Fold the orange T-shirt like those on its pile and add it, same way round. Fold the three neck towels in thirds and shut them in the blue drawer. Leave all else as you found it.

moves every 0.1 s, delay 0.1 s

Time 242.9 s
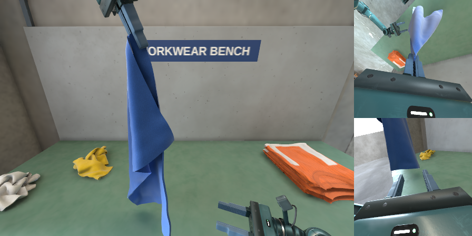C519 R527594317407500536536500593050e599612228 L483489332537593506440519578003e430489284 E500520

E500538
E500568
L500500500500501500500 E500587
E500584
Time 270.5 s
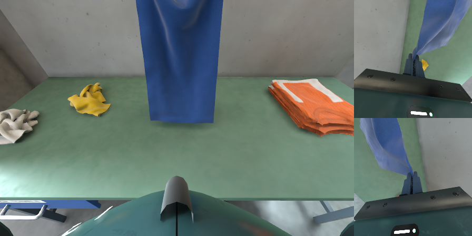C545 R526499372501585553502447585003e567499301 L475499373500585553498553415003e435478285 E500545

hold
hold
hold
hold
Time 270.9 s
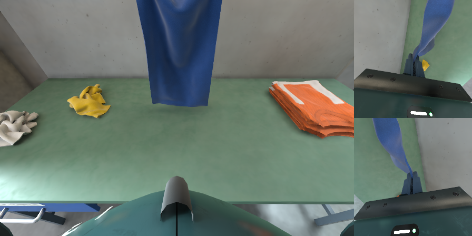C544 R526498372501585553501447585003e567499301 L475498373500585553498553415003e435478285 E500545

hold
hold
hold
R501501504 L499500504500499501500
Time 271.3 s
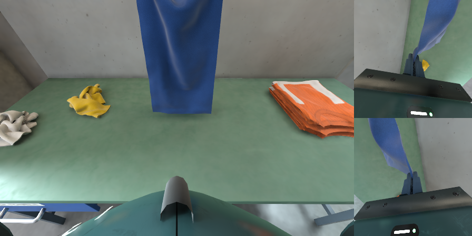C544 R526498372501585553501447585003e567499301 L475498373500585553498553415003e435478285 E500545

R503501508501500501500 L498501507501499503500
R504502512502499503500 L496503512501499505500
R506503515502498504500 L495504515502498507500
R508507517503498506500 L493507517503496510500e514510512
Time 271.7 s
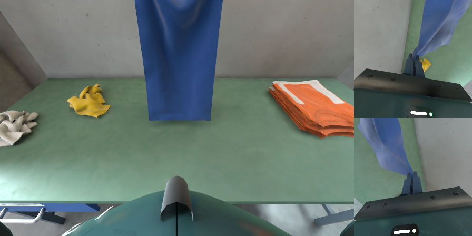C544 R527499376499584554502446584003e567500302 L474499377495584554496554416003e439480288 E500545

R509510517504498507500 L492510517503495514500e516512512
R508513513504498508500 L493512513503495516500e514509509
R505514506503498508500 L495513506503496515500e507504504
R502516495500498505500 L497516494501497510500e498499499
